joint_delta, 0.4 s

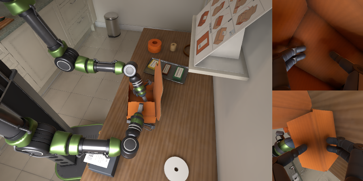R joints 7 1 81 88 -77 81, 526 -69 76, 26 67 -69, -21 -66 -72, 45, tips 0 -33 126, 12 28 131, -12 29 131. L joints -13 7 83 30 -63 117, 544 74 12, 10 6 -99, 41 -91 -1, 60, tips 0 39 137, 12 -37 139, -12 -38 138. Torso joints 749. Base. Camera 489 -457 812, 2 60 -80, 99 -9 -4

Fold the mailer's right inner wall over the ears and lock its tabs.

R383507598166553604494t500503503i500496500m500500500 L500500485504513490499t500502501i500500500m500504502 T499 B500500500
